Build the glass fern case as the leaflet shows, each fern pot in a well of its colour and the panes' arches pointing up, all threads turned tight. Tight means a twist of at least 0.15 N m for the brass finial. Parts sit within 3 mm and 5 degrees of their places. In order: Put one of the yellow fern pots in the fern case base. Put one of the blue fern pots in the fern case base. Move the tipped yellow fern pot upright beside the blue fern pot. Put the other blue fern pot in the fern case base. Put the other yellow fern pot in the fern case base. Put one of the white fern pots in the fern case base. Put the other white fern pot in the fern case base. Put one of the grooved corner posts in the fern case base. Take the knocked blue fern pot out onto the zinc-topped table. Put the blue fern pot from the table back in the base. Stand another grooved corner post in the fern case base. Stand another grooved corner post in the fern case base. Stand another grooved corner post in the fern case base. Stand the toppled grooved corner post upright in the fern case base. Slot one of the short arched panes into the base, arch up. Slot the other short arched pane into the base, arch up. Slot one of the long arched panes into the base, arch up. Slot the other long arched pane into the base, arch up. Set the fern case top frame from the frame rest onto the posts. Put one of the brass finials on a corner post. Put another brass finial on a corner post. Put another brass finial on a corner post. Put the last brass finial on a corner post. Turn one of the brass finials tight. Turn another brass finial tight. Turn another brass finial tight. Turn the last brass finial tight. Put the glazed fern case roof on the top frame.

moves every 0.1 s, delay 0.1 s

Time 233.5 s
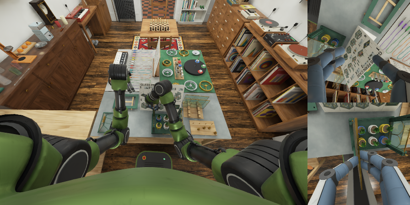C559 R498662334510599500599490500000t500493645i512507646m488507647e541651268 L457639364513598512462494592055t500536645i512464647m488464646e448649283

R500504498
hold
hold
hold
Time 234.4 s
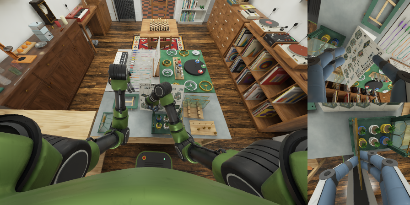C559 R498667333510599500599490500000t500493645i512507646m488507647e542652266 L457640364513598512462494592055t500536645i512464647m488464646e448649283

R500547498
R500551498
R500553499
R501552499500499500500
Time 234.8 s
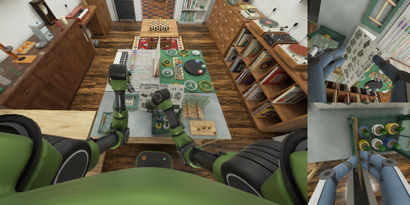C559 R498683333510599499599490500000t500493645i512507646m488507647e544654261 L457639364513598512462494592055t500536645i512464647m488464646e448649283

R501547499
R501539498
R501529498
R501520498
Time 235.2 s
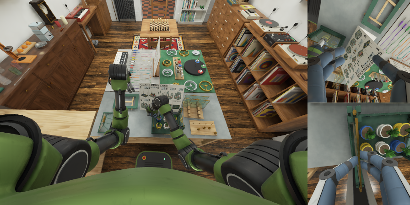C559 R498697333510599499599490501000t500493645i512507646m488506647e546654257 L457640364513598512462494592055t500536645i512464647m488464646e448649283

R501511499
hold
hold
hold
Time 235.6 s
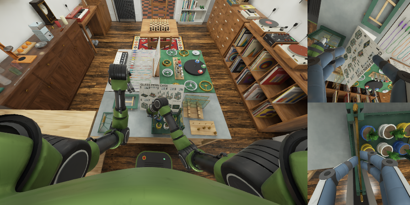C559 R498702334510599500599490501000t500493645i512507646m488506646e547655256 L457639364513598512462494592055t500536645i512464647m488464646e448649283

hold
Rt500509496i500491496m500490496
Rt500499500i500499500m500499500
Rt500498500i500501500m500501500
Rt500498500i500503500m500503500
R501500499t500497500i500504500m500504500
R501497499t500494500i500507500m500507500
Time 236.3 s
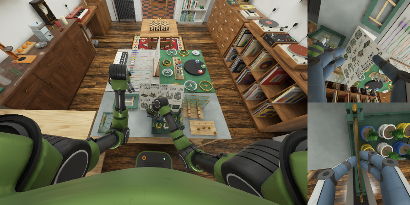C559 R498702334510599500599490501001t500490645i512508646m488508647e546655256 L457640365513598512462494592055t500536645i512464647m488464646e448649283

R501490498t500494500i500505500
R502482499500501500500t500496500
R509475504501505500500
R520473510501510500500
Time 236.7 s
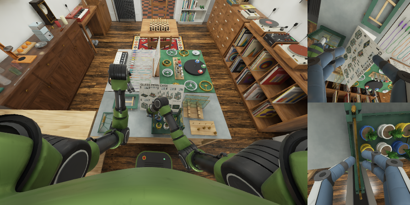C559 R498700333510599499599490501013t500484645i512514646m488514647e547655256 L457639364513598512462494592055t500536645i512464647m488464646e448649283

R536476518501516501500
R549482525501522501500
R558488529501526501500
R561491531501528501500
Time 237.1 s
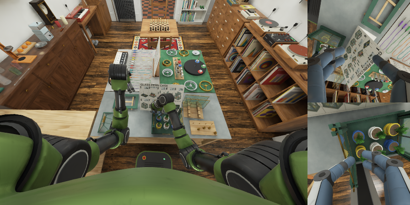C559 R505693337509600499599491489014t500484645i512515646m488515647e548654257 L457639364513598512462494592055t500536645i512464647m488464646e448649283

R562493531502528501500
R562493531502528500500
R561494530502528500500
R561495531502528500500
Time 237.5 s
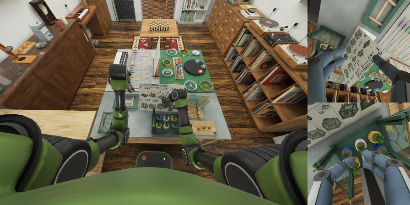C559 R527690349507600497589493455014t500484645i512515646m488515647e551654259 L457639364513598512462494592055t500536645i512464647m488464646e448649283

R561496531502528500500
R562496531502528500500
R562497531502528501500
R561497531502528501500
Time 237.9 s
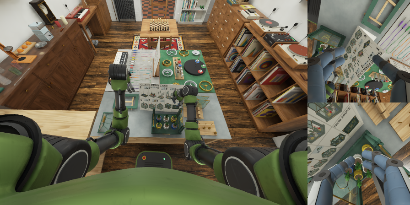C559 R548688360505600497570494429014t500484645i512515646m488515647e554653265 L457639364513598512462494592055t500536645i512464647m488464646e448649283

R561498531502528501500
R561498530502528500500
R561499531502528500500
R561499531502528500500
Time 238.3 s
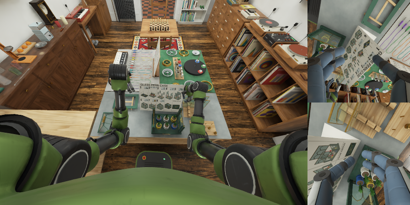C559 R566688369502600497547496412014t500484645i512515646m488515647e559650273 L457639364513598512462494592055t500536645i512464647m488464646e448649283

R561501531502528500500
R560502530502528500500
R557505529502527500500
R551508526502524500500
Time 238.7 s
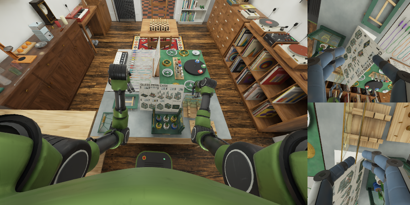C559 R589688381500600498512498401014t500484645i512515646m488515647e566646283 L457639364513598512462494592055t500536645i512464647m488464646e448649283

R536513518502517500500
R521517510
R508514503501504499500
R501508500
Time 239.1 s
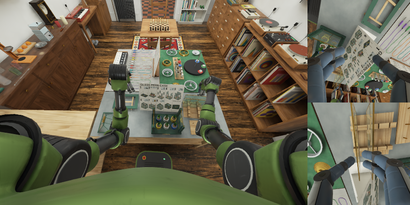C560 R602692388499600499490499401014t500484645i512515646m488515647e571641290 L457639364513598512462494592055t500536645i512464647m488464646e448649282

hold
hold
hold
hold
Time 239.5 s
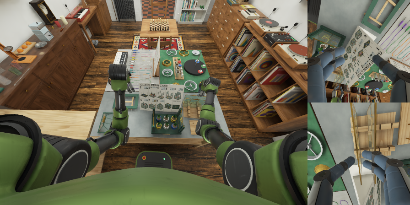C559 R603695389500600500489500401014t500484645i512515646m488515647e571640290 L457639364513598512462494592055t500536645i512464647m488464646e448649283

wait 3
R499498499
hold
hold
R498506500
R497514501500499500500
R497522501
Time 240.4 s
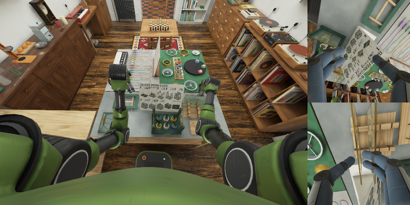C559 R603694389500600500489500401014t500484645i512515646m488515647e571640290 L457639364513598512462494592055t500536645i512464647m488464646e448649283

R498524501
R499523500
R499518499
R499511499
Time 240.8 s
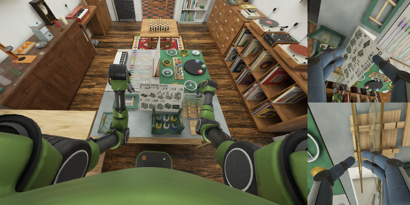C559 R602703390500600499490499401014t500484645i512515646m488515647e571640291 L457639364513598512462494592055t500536645i512464647m488464646e448649282

hold
hold
hold
Rt500504500i500497500m500495500
Rt500505500i500496500m500494500
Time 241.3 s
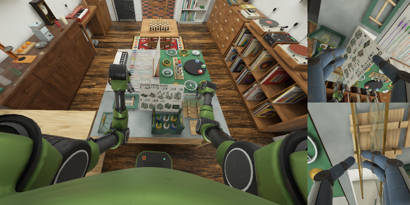C559 R602706390500600500490500401014t500484645i512515646m488515647e571640291 L457639364513598512462494592055t500536645i512464647m488464646e448649283

hold
Rt500505500i500496500m500494499
Rt500505500i500496500m500494499
Rt500505500i500496500m500495500
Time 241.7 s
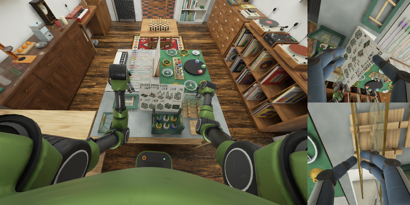C559 R602706390500600500490500401004t500489645i512511646m488509647e571640291 L457639364513598512462494592055t500536645i512464647m488464646e448649282

Rt500499500i500496500m500500499
Rt500499499i500495500m500500499
Rt500509496i500495498m500492497
Rt500519491i500490495m500486494
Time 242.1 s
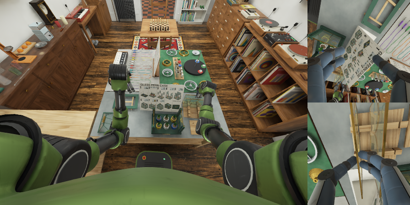C559 R602706390500600500490500401001t500489646i512507647m488508646e571640291 L457639364513598512462494592055t500536645i512464647m488464646e448649283

Rt500524487i500486492m500482492
Rt500522488i500485492
Rm500482491
R500495499
R500487499
R500475499
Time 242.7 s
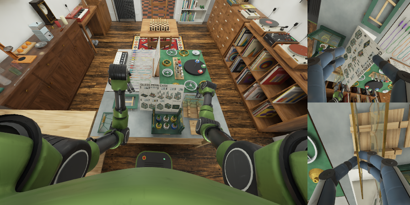C559 R602706390500600499490499401000t500492645i512507646m488507646e571640291 L457639364513598512462494592055t500536645i512464647m488464646e448649282

R499462499
R499450497
R499439494
R499434489
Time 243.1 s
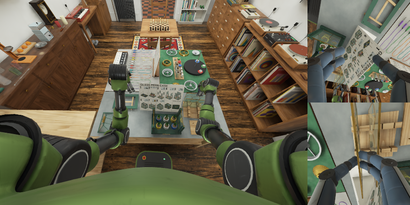C560 R602696389500600500490500401000t500493645i512507646m488507646e571640290 L457639364513598512462494592055t500536645i512464647m488464646e448649282

R499433483
R498437475500499500500t500520490
R498441466
R498448457
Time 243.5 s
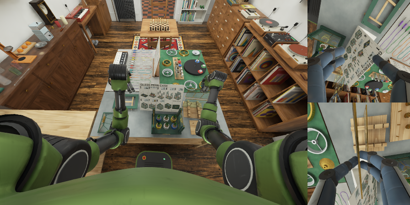C560 R602677386500600500490500401000t500493645i512507646m488507646e571641289 L457639364513598512462494592055t500536645i512464647m488464646e448649282

R497454449499499500500
R497463443499498501500
R497470438
R497477436499498500500
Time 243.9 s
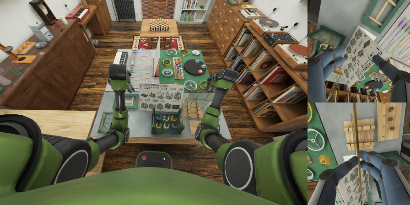C559 R602659370500600501491501400000t500493645i512507646m488507646e570645282 L457639364513598512462494592055t500536645i512464647m488464646e448649282

R497482434499498500500
R496487432
R496490431499498500500
R496494431499498500500
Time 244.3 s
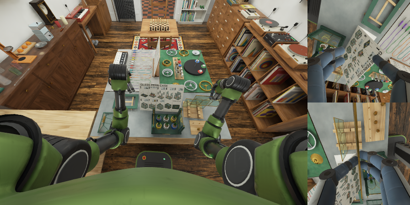C559 R601652349500600501493501400000t500493645i512507646m488507646e568650270 L457639364513598512462494592055t500536645i512464647m488464646e448649283

R497497431
R497499433499498501500
R497500437499498501500
R497501445i500484491m500481490
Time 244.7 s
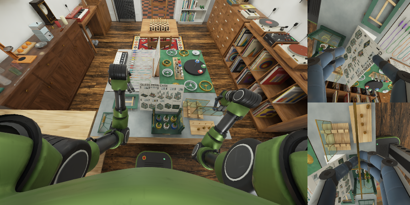C559 R600651329501600501495501400000t500493645i512507646m488507646e563654256 L457639364513598512462494592055t500536645i512464647m488464646e448649283

R497501456
R498501470499499500500
hold
R499500493
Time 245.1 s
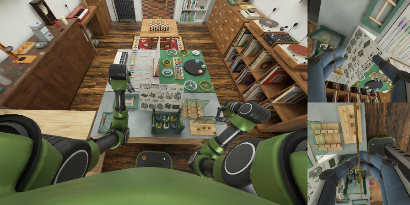C559 R599651311500600501497501400000t500493645i512507646m488507646e558656247 L457639365513598512462494592055t500536645i512464647m488464646e448649283

hold
hold
hold
B500501500
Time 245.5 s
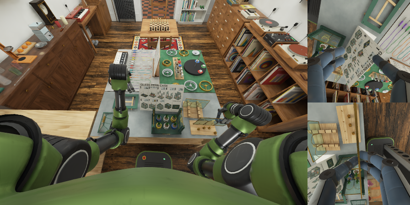C559 R599652310500600500497500400000t500493645i512507646m488507646e557656246 L457640365513598512462494592055t500536645i512464647m488464646e448649283

B500506500
Rt500519490 B500516500
B500528500
B500540500
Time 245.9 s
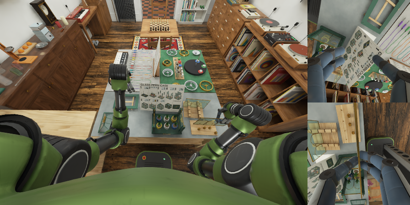C559 R599652310500600500497500400000t500493645i512507646m488507646e555656246 L456639364512598512462493592055t500536645i512464647m488464646e445649283

B500550500
B500559501
B499564501
B499567500
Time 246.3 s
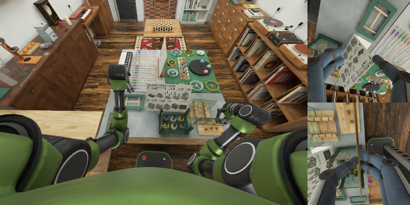C559 R598652310500600500497500400000t500493645i512507646m488507646e556656246 L456639365513598512462494592055t500536645i512464647m488464646e446649283

B500567500
B500565500
B500561501
B500555500
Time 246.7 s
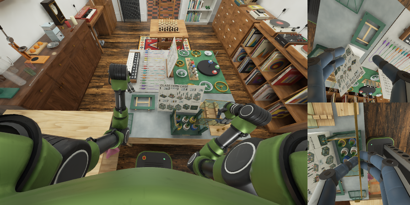C559 R600652310500600500497500400000t500493645i512507646m488507646e558656246 L457639365513598512462494592055t500536645i512464647m488464646e448649283

B500548500
B499538500
B499526501
B500514500
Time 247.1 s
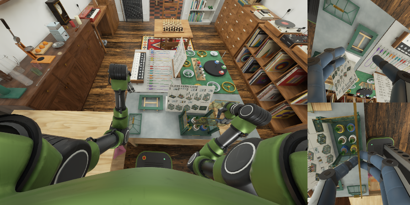C559 R600651310500600500497500400000t500493645i512507646m488507646e559656246 L457640364513598512462494592055t500536645i512464647m488464646e450649283

hold
hold
Rt500518491m500480489
hold
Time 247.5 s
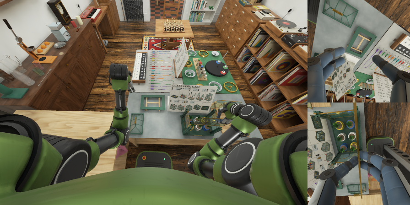C559 R600651310500600500497500400000t500493645i512507646m488507646e559656246 L458639365513598512462494592055t500536645i512464647m488464646e449649283

hold
hold
hold
hold
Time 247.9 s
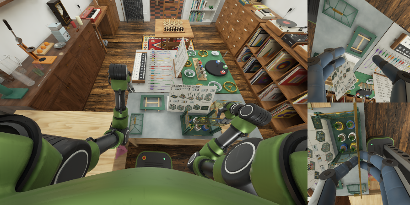C559 R599652310500600500497500400000t500493645i512507646m488506646e557656246 L457639364513598512462494592055t500536645i512464647m488464646e448649283

hold
R501500499
R500507499497500500500
R500515499494500500500
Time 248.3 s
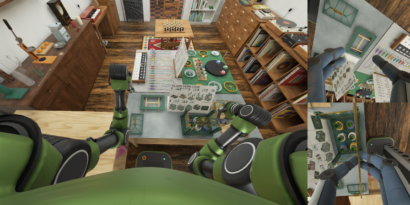C559 R599652310500600500497500400000t500493645i512507646m488506646e557656246 L457639364513598512462494592055t500536645i512464647m488464646e448649283

R499520499493500500500
R499520499494500500500
R499514498
hold
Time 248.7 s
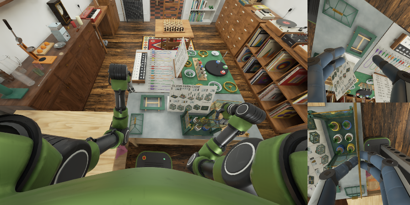C559 R600658310500600493497493400000t500493645i512507646m488506646e556656245 L457639364513598512462494592055t500536645i512464647m488464646e448649283

hold
hold
hold
hold
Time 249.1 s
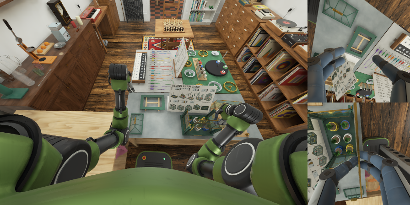C559 R600660309500600492497492400000t500493645i512507646m488506646e555656244 L457639364513598512462494592055t500536645i512464647m488464646e448649283

hold
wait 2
R498501499501497501500
R497503498502495501500
R497504498
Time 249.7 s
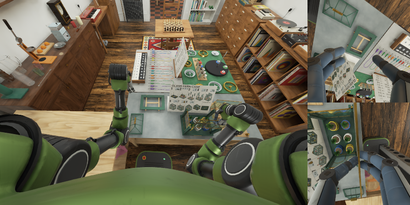C559 R599660309500600492498492400000t500493645i512507646m488506646e555656244 L457639364513598512462494592055t500536645i512464647m488464646e448649283

hold
R499502499
R499502499
R499504499
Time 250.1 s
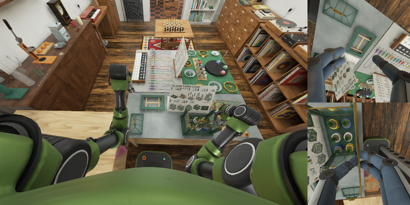C559 R599661309499600493502493400000t500493645i512507646m488506646e554656243 L457639364513598512462494592055t500536645i512464647m488464646e448649283

R499505499
hold
Rt500517491m500479488
hold
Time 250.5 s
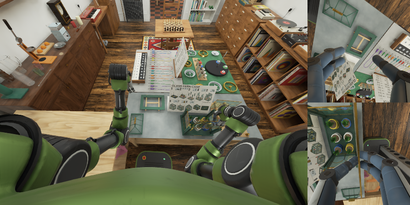C559 R599663309499600493502493400000t500493645i512507646m488506646e553656242 L457639364513598512462494592055t500536645i512464647m488464646e448649283

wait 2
R500506499
R500515498
R499529498
R499539498
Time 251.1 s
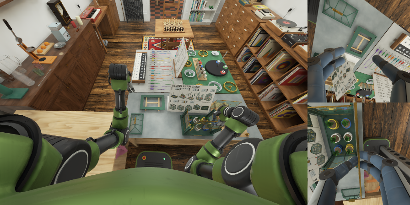C559 R599664309499600493502493400000t500493645i512507646m488506646e552656241 L457639364513598512462494592055t500536645i512464647m488464646e448649283

R499547499
R499551499
R499553499501500500500
R499552498
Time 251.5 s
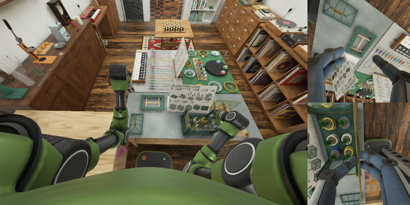C559 R599680310499600493502493400000t500493645i512507646m488506646e547656235 L457639365513598512462494592055t500536645i512464647m488464646e448649283

R499546498
R499539498
R499528499
R499520499
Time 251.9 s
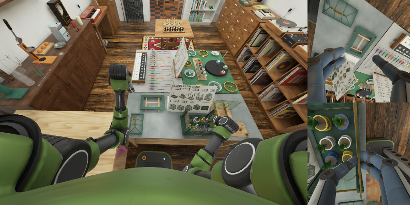C559 R599695309498600494502494400000t500493645i512507646m488506646e544655231 L457639365513598512462494592055t500536645i512464647m488464646e448649283

R499510499
hold
hold
hold
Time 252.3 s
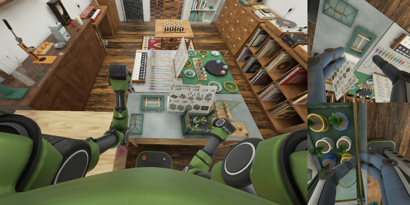C559 R599702309499600494502494400000t500493645i512507646m488506646e543655231 L457639365513598512462494592055t500536645i512464647m488464646e448649283

Rt500509496i500492496m500489494
Rt500501500i500499500m500499500
Rt500499500i500502500m500502500
R499500499t500497500i500503500m500503500
R499500499t500496499i500503499m500503499
R499498499t500494500i500505500m500506500
R500490499t500495500
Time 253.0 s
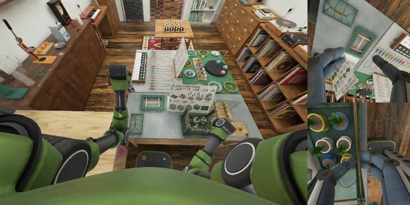C559 R599702309499600494502494400005t500488645i512511646m488510646e543655230 L457639365513598512462494592055t500536645i512464647m488464646e448649283

R501482500
R508473506500500498500
R516467513500500496500
R529467524500501493500
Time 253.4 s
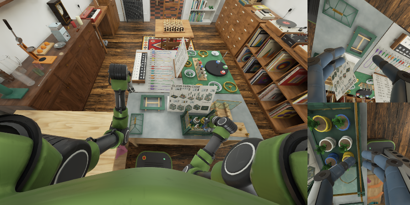C559 R600696311500600494502494400013t500484645i512514646m488514647e544655232 L457639365513598512462494592055t500536645i512464647m488464646e448649283

R539469534500502490500
R546473540500502488500
R549474543501502487500
R550476543501502487500
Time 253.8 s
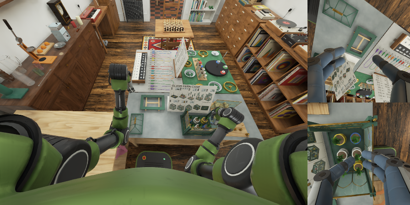C559 R613686322511599494499494400013t500484645i512514646m488515647e553656242 L457639365513598512462494592055t500536645i512464647m488464646e448649283

R550477543501502486500
R549477544501502486500
R549478544501502486500
R550478544501502486500
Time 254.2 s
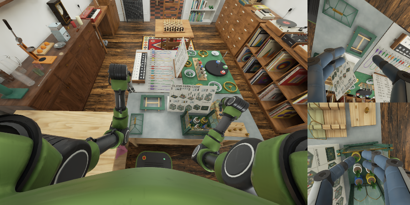C559 R630679336525597494496495400013t500484645i512514646m488515647e564654256 L457639364513598512462494592055t500536645i512464647m488464646e448649283

R550479544501502486500
R550479544501502486500
R550480544501502486500
R550480544501502486500
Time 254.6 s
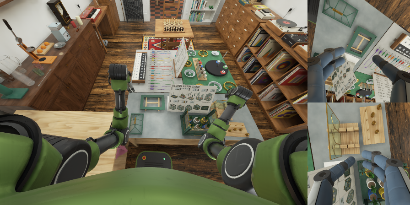C559 R647672351539592493492496400013t500484645i512514646m488515647e574649270 L457639364513598512462494592055t500536645i512464647m488464646e448649283

R549480543501502486500
R547481541501501487500
R544482538501501488500
R536485532501501490500
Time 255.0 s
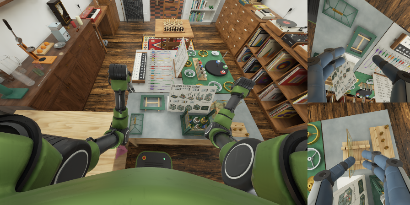C559 R664666366553585493490498401013t500484645i512514646m488515647e583641283 L457639364513598512462494592055t500536645i512464647m488464646e448649283

R527489524501501492500
R515493514501500494500
hold
hold
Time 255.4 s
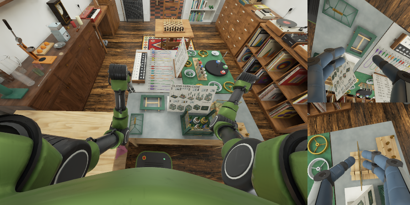C560 R673662374559580492488499401013t500484645i512514646m488515647e588633291 L457639364513598512462494592055t500536645i512464647m488464646e448649282

hold
hold
hold
hold
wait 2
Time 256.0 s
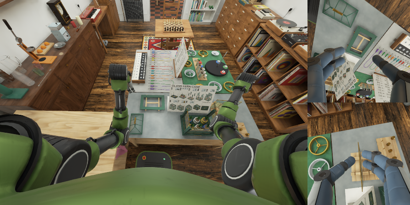C559 R674662374560579493489500401013t500484645i512514646m488515647e588633291 L457639364513598512462494592055t500536645i512464647m488464646e448649283

hold
R498500499 L498501498
R498505499e500505502 L498506499e500506501
R498513499e500513502 L499513499e500513501
R499521499e501521501 L499522499e500521501
R499528499e500525501 L499528499e500526499
